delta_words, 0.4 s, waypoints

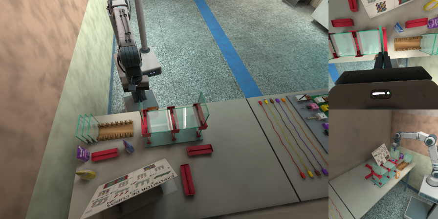R -126 582 419, 2 99 -17, -99 -1 -14, 4. Base. Camera 1825, -1 85 53, 100 1 0

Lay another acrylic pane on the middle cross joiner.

R right 157 down 26 away 3 tipaway 0 close 4 B500500500
